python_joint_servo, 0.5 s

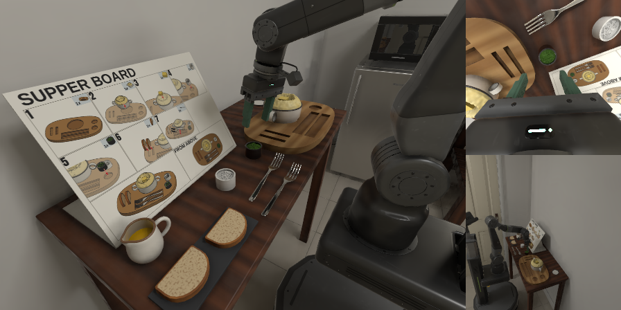R joints -15 6 105 -1 59 29, 416 24 106, 17 3 -98, 22 97 7, 66. Torso joints 308. Base. Camera 122 530 365, 50 -67 -54, -81 -59 -2
arm.servo_j([-0.260, 0.099, 1.840, -0.020, 1.028, 0.498])
arm.gripper.move(0.066)
torso.move(0.308)
base.move(0.000, 0.000, 0.000)

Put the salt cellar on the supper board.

arm.servo_j([-0.626, 0.142, 1.883, -0.006, 0.865, 0.105])
